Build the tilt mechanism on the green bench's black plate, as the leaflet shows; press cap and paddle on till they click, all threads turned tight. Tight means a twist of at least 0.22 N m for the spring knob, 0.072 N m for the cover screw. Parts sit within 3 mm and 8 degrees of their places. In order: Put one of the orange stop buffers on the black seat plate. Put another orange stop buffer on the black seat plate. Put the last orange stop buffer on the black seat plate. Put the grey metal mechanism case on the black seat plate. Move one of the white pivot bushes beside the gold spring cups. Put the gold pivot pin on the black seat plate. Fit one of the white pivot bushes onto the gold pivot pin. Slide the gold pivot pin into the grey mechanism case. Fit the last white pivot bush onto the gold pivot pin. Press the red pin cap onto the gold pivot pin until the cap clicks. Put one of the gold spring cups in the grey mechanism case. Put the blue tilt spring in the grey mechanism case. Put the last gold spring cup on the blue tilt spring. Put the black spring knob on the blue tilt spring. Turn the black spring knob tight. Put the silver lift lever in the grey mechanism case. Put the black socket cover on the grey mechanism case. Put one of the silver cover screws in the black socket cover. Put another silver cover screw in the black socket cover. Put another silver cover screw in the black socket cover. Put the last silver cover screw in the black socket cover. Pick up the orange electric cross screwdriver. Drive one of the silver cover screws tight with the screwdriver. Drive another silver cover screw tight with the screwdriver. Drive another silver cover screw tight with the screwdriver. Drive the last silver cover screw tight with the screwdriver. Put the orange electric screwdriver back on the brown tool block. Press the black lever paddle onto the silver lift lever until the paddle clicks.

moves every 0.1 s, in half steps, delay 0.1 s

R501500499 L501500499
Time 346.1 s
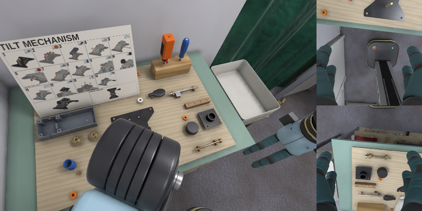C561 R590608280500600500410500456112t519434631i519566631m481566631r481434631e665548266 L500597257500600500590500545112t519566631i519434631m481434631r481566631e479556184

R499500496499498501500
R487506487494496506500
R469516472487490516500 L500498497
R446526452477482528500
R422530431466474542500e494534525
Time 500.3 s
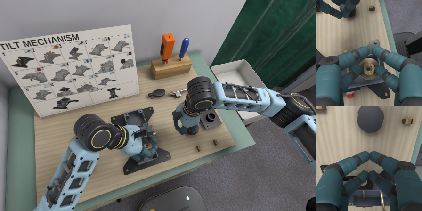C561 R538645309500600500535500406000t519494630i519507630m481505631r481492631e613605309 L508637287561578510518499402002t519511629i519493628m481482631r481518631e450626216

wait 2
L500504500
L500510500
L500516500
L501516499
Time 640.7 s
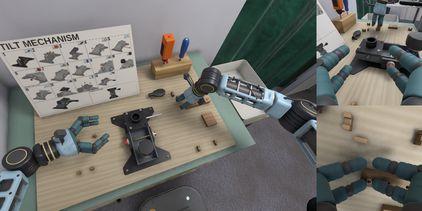C561 R550666347489598517585500553004t519491609i519511609m481510609r481490609e626610306 L465642299580522555557501418059t519538631i519462631m481463632r481538631e438605198

Rt500505500i500495500m500495500r500505500
Ri500495500m500500501r500500501
R501496499t500500499i500499498m500499499r500501499
R501492499t500500498i500499497
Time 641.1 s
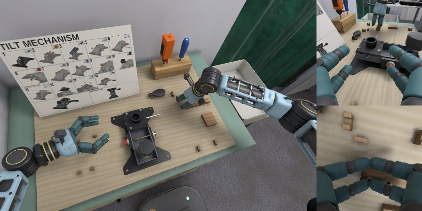C561 R550666347489598517585500553000t519494610i519507610m481508609r481492609e626610306 L465642299580522555557501418059t519538631i519462631m481463632r481538631e438605198

R501484499t500502498i500497497m500497498r500503498
R501480499m500497499r500503499
R501478499i500497499
R501478499
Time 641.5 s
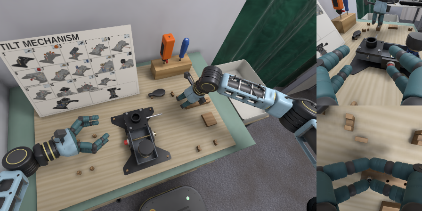C561 R550663347489598517585500553000t519494609i519507609m481508609r481492609e626609306 L465642299580522555557501418059t519538631i519462631m481463632r481538631e438605198

R501482499
hold
hold
hold
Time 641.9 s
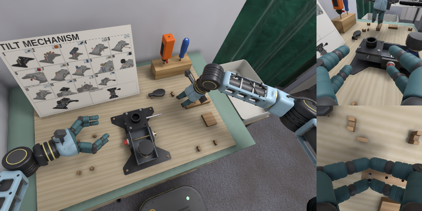C561 R550661347489598517585500553000t519494609i519507609m481508609r481492609e626608307 L465642299580522555557501418059t519538631i519462631m481463632r481538631e438605198

R499474496500490497500
R493454490500478494500t500501499e490474510
R479456479499452490500
R466474469499430484500i500498499
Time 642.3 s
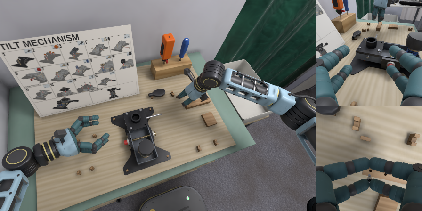C561 R549655346490598516577498564000t519494609i519507609m481508609r481492609e625605308 L465642299580522555557501418059t519538631i519462631m481463632r481538631e438605198

R458490463496414482500
R456496462494408480500
R456496459493406484500
R456496459492406486500
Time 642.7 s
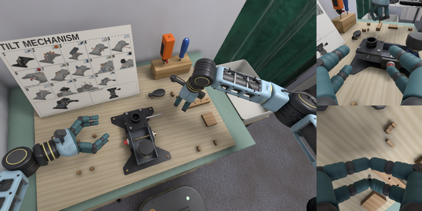C561 R541654339495599508533494594000t519494609i519507609m481508609r481492609e616603309 L465642299580522555557501418059t519538631i519462631m481463632r481538631e438605198

R456496459492406489500t500501499e446486503
R458496460492406489500e445482501
R458498460490406490500
R458496460489406492500i500499498
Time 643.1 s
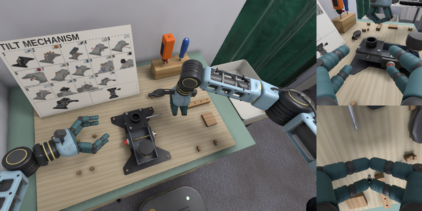C561 R533654332500600501476499597000t519494609i519507609m481508609r481492609e607601309 L465642299580522555557501418059t519538631i519462631m481463632r481538631e438605198

R456496459487406496500
R456496459486406497500
R456498459484406499500
R458498460483406500500i500498499
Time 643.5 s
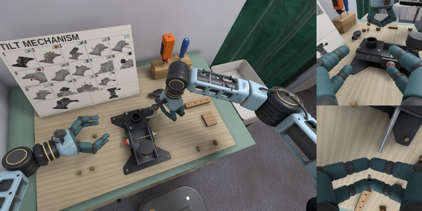C561 R525654325504600494427507568000t519494608i519507608m481508609r481492609e597600307 L465642299580522555557501418059t519538631i519462631m481463632r481538631e438605198

R458498460483406503500
R458498460482406504500
R456496459482406504500
R456496459482406507500e434488470
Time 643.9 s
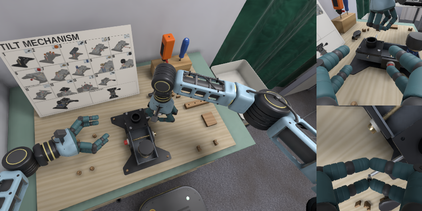C561 R517653318509599486402511516000t519494608i519507608m481508609r481492609e586599304 L465642299580522555557501418059t519538631i519462631m481463632r481538631e438605198

R456496459480408508500e432486466
R459498462479410510500e435488460
R463498466480420511500
R472498472484436510500
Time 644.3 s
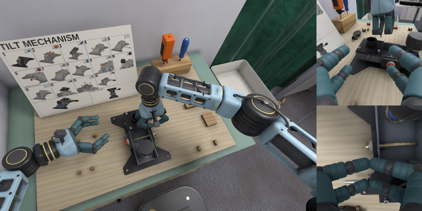C561 R509653311513597479408505462000t519494608i519507608m481508609r481492609e575597297 L465642299580522555557501418059t519538631i519462631m481463632r481538631e438605198

R484498482490460507500
hold
R501498496
hold
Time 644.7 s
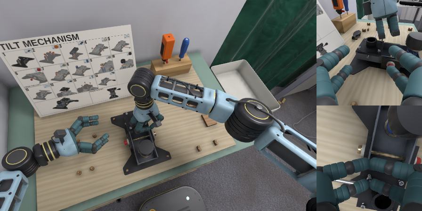C561 R507653309514596477416500446000t519494608i519507608m481508609r481492609e571597295 L465642299580522555557501418059t519538631i519462631m481463632r481538631e438605198

R503498497500500500500
hold
hold
R501500501
hold
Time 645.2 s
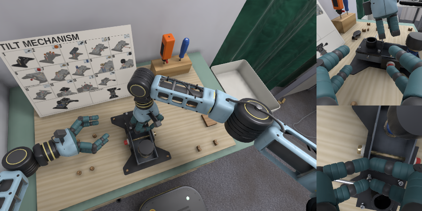C561 R507653309515596477416500446000t519494608i519507608m481508609r481492609e571597294 L465642299580522555557501418059t519538631i519462631m481463632r481538631e438605198

R501500501
hold
hold
hold
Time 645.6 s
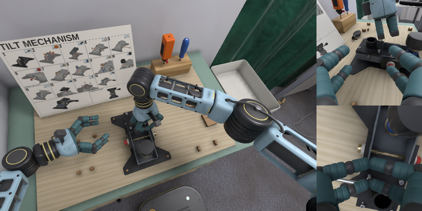C561 R507653309514596477416500446000t519494608i519507608m481508609r481492609e570597294 L465642299580522555557501418059t519538631i519462631m481463632r481538631e438605198

Ri500499499
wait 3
R504502496504500504500
R506506494510500507500i500498499
R507510496
R506512497
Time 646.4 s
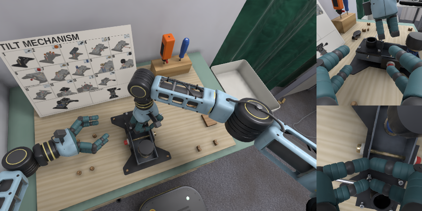C561 R507654309512597481416500446000t519494608i519507608m481508609r481492609e574598296 L465642299580522555557501418059t519538631i519462631m481463632r481538631e438605198

R503512497
R501512499
hold
hold
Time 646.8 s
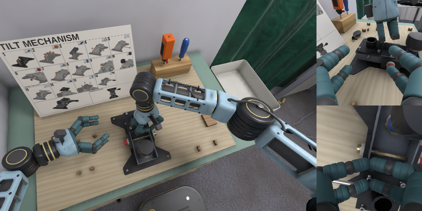C561 R507656309511598482416500446000t519494608i519507608m481508609r481492609e574598296 L465642299580522555557501418059t519538631i519462631m481463632r481538631e438605198

hold
hold
hold
hold
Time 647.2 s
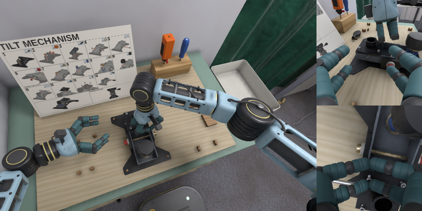C561 R507656309511598482416500446000t519494608i519507608m481508608r481492608e574598296 L465642299580522555557501418059t519538631i519462631m481463632r481538631e438605198

hold
R503500497
R503494497
R503488497
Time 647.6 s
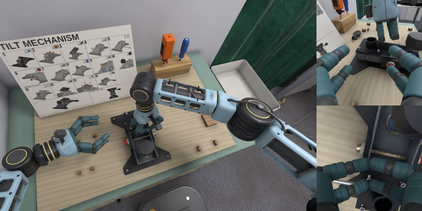C561 R507655309511598482416500446000t519494608i519507608m481508609r481492609e574598296 L465642299580522555557501418059t519538631i519462631m481463632r481538631e438605198

R503484497
R504486499
hold
hold
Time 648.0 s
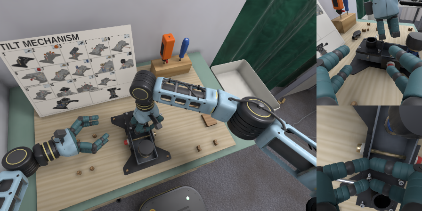C561 R507653309512598481416500446000t519494608i519507608m481508609r481492609e574598297 L465642299580522555557501418059t519538631i519462631m481463632r481538631e438605198

R503498497
hold
R503500497501500501500
R503502497508500506500
R504506499516500510500
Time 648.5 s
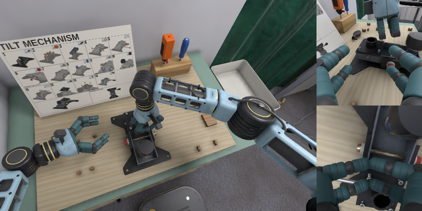C561 R507654309511598483416500446000t519494608i519507608m481508609r481492609e575598297 L465642299580522555557501418059t519538631i519462631m481463632r481538631e438605198

R504508499516500510500
R504512499
R501512499
R501512499
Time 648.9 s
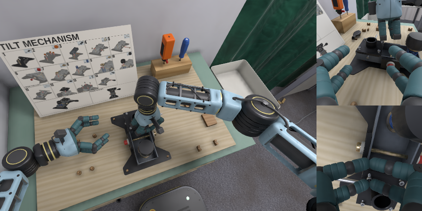C561 R507656309506599490416500446000t519494608i519507608m481508609r481492609e578599299 L465642299580522555557501418059t519538631i519462631m481463632r481538631e438605198

R501508499
hold
hold
hold
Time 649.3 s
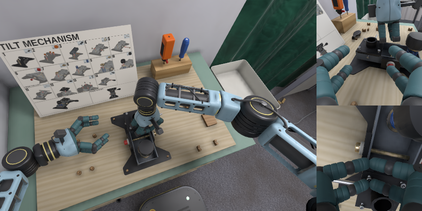C561 R507657309507599489416500446000t519494608i519507608m481508609r481492609e578600299 L465642299580522555557501418059t519538631i519462631m481463632r481538631e438605198

hold
hold
hold
Rt500499500i500499500m500498499r500502499
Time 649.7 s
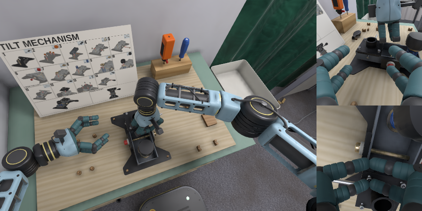C561 R506657309507599489416500446000t519494608i519507608m481508609r481492609e578600299 L465642299580522555557501418059t519538631i519462631m481463632r481538631e438605198

Rt500496500i500503500m500502499r500498499
Rt500492501i500507501m500505500r500495500
Rt500492501i500507501m500506500r500494500
Rt500495500
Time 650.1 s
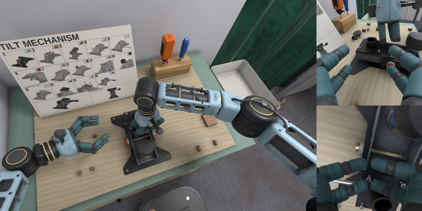C561 R506657309506599489416500446009t519487609i519512609m481511609r481489609e578600299 L465642299580522555557501418059t519538631i519462631m481463632r481538631e438605198

hold
Rt500501500
Rt500501500
Ri500500499
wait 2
R504480499
R504460499
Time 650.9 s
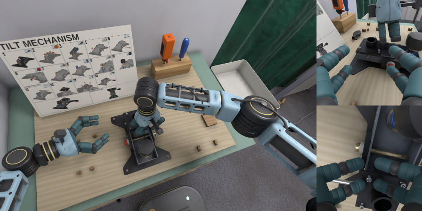C561 R507657309507599489416500446012t519486609i519514609m481514609r481486609e578600299 L465642299580522555557501418059t519538631i519462631m481463632r481538631e438605198

R504450499e500470506
R501452499
R501468499
hold
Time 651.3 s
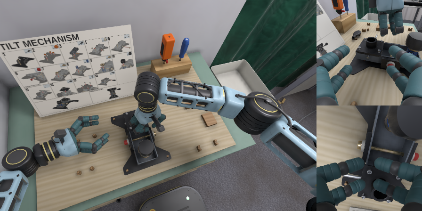C561 R507649309506599490416500446012t519486609i519514609m481514609r481486609e579595300 L465642299580522555557501418059t519538631i519462631m481463632r481538631e438605198

hold
hold
Ri500500501
Rt500494508i500505508m500506508r500494508
Rt500479519i500521519m500522519r500478519
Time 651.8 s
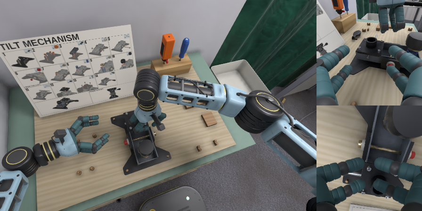C561 R506648309506599489416500446014t519485611i519515611m481515611r481485611e579595300 L465642299580522555557501418059t519538631i519462631m481463632r481538631e438605198

Rt500462522i500540522m500540522r500460522
Rt500456513i500541515m500541515r500459515
Ri500534505m500534505r500466505
Rt500484498m500519499r500481499
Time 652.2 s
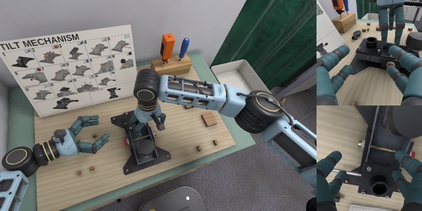C561 R506648309506599489416500446103t519439632i519557632m481557633r481443633e579595300 L465642299580522555557501418059t519538631i519462631m481463632r481538631e438605198

Rt500495499
hold
R504494499500502500500t500506500i500495499m500495499r500505499
R506474503503508500500t500512500i500488500m500488500r500512500
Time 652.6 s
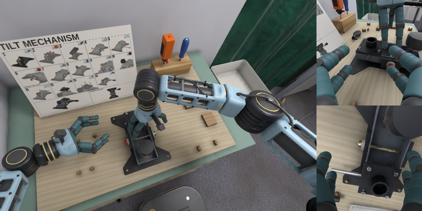C561 R507647309507599489415500447110t519438631i519563631m481563631r481437631e579595300 L465642299580522555557501418059t519538631i519462631m481463632r481538631e438605198

R507452510507516501500t500512500m500488500r500512500
R511452525516538504500t500511500i500489500m500488500r500512500
R517468540524558507500t500511500i500489500m500489500r500511500
R521482550528572509500t500511500i500489500m500489500r500511500
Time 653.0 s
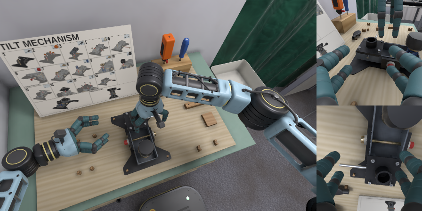C561 R508641313503600497407502464084t519451631i519551631m481550631r481450631e582592302 L465642299580522555557501418059t519538631i519462631m481463632r481538631e438605198

R521486552530578513500t500511500i500489500m500489500r500511500
R521486552528578517500t500504500i500490500m500496500r500504500
R520486551527578521500t500504500i500496500m500496500r500504500
R521486552527576524500t500500499i500501500m500500499r500500499e538496516
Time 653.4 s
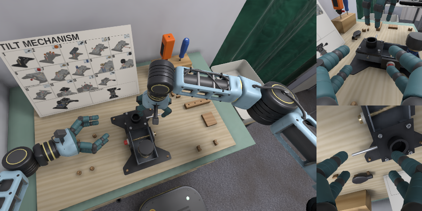C561 R511639323496599514401495511064t519460631i519540632m481542631r481458631e589591306 L465642299580522555557501418059t519538631i519462631m481463632r481538631e438605198

R521488552525576528500t500506499i500493499m500491499r500509499e537498514
R521488552523576531500t500501500i500498500m500497500r500503500e538498513
R521488552521576535500t500507500i500490499m500490500r500510500
R521488552521574538500t500499500i500501500m500501500r500499500
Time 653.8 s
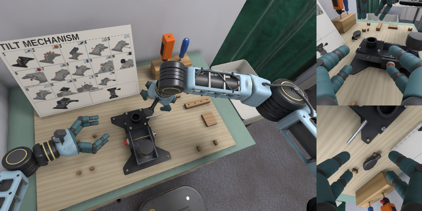C561 R514636334489593534423470556054t519465631i519535631m481534631r481466631e596591308 L465642299580522555557500418059t519538631i519462631m481463632r481538631e438605198

R521488552520572540500m500502500
R521488552518570544500r500496500
R521486552517568548500
R521488552517566551500
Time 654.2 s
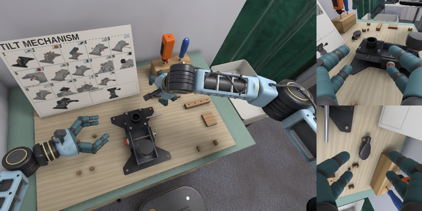C561 R517634343483586548457450575059t519462631i519538631m481537631r481463631e602594310 L465642299580522555557501418059t519538631i519462631m481463632r481538631e438605198

R521488552515564552500
R521488552514562557500e531526500
R521488552513560558500e533526499
R521490552511558562500e531528497
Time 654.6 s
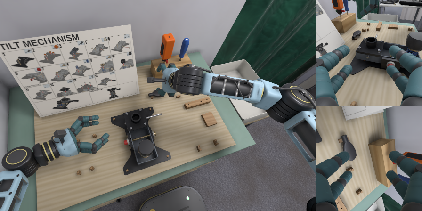C561 R520632353477575562507438578060t519462631i519538631m481538631r481462631e608599310 L465642299580522555557501418059t519538631i519462631m481463632r481538631e438605198

R521488552511556565500
R521488552510552566500
R521490552510550569500
R521490552508546571500
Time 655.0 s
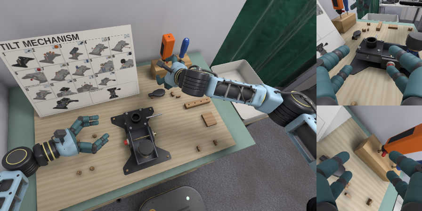C561 R523630363473561574555446564060t519462631i519538631m481538631r481462631e613605309 L465642299580522555557501418059t519538631i519462631m481463632r481538631e438605198

R521490552508544574500e521540487
R521490555507540575500
R521490552507536575500
R518490547506530568500
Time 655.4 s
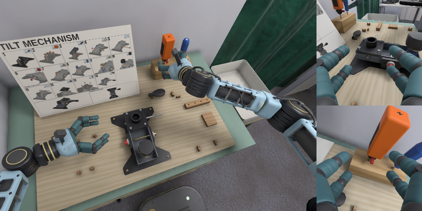C561 R526628373469545584586477545060t519462631i519538631m481538631r481462631e617612306 L465642299580522555557501418059t519538631i519462631m481463632r481538631e438605198

R516492538506524557500
R511494523504514535500
R506498508503506517500
hold
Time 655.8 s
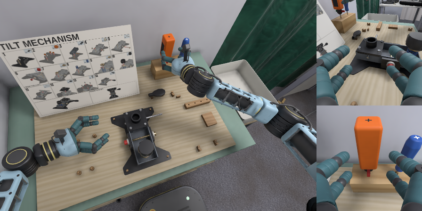C561 R528627378467535588594500535060t519462631i519538631m481538631r481462631e617617304 L465642299580522555557501418059t519538631i519462631m481463632r481538631e438605198

hold
R503498500
R501498501
R494504517501500501500e480512494
R487510533504500501500e466518491
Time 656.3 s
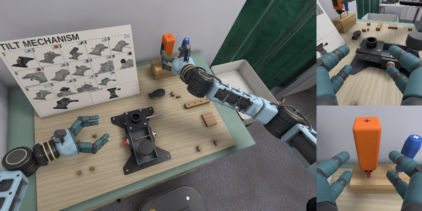C561 R527627379467535588594500535060t519462631i519538631m481538631r481462631e617617304 L465642299580522555557501418059t519538631i519462631m481463632r481538631e438605198

R484516541e462514493
R486516540
R487512535
R490510530
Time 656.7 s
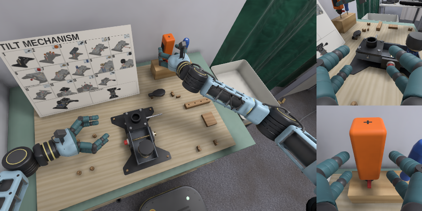C561 R524630386467533589594500535060t519462631i519538631m481538631r481462631e610619303 L465642300580522555557501418059t519538631i519462631m481463632r481538631e438605198

R494506520
hold
hold
hold
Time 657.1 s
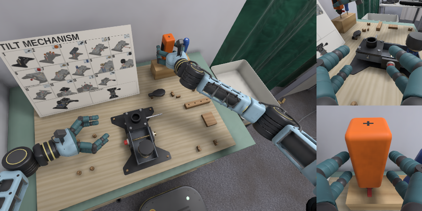C561 R523631389467533589594500535060t519462631i519538631m481538631r481462631e608618303 L465642299580522555557501418059t519538631i519462631m481463632r481538631e438605198

Rt500506500i500494500m500494500r500506500
Rt500512500i500488500m500488500r500512500
Rt500512500i500488500m500488500r500512500
Rt500501500i500498500m500498500r500502500
Rt500506499i500489498m500489498r500511498
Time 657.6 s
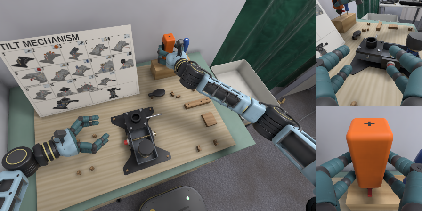C561 R523631389467533589594500535040t519472631i519529631m481529631r481472631e608618303 L465642299580522555557501418059t519538631i519462631m481463632r481538631e438605198

Rt500516496i500475492m500475492r500524492
Rt500526491i500462483m500462483r500537483
Rt500525490i500463482m500463482r500537482
R503496497t500523491i500465483m500464483r500536483
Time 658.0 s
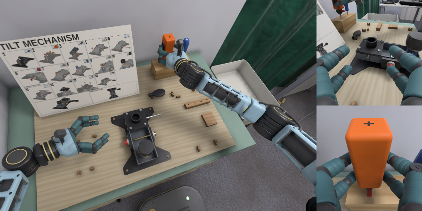C561 R523631389467533589594500535035t519474630i519526631m481526631r481474630e608618303 L465642299580522555557501418059t519538631i519462631m481463632r481538631e438605198

R503486497t500522492i500465484m500465484r500534485
R503474497i500466484
R503460497t500521492
R503454497
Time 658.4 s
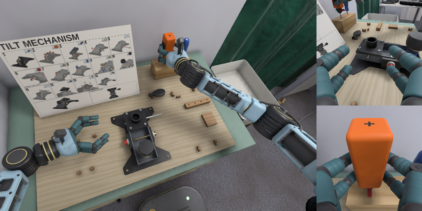C561 R523627389467533589594500535035t519475630i519526631m481526631r481474630e608617304 L465642300580522555557500418059t519538631i519462631m481463632r481538631e438605198

R503440497
R503428497501500501500e499470513
R504424496e500468514
R503434494e499470513
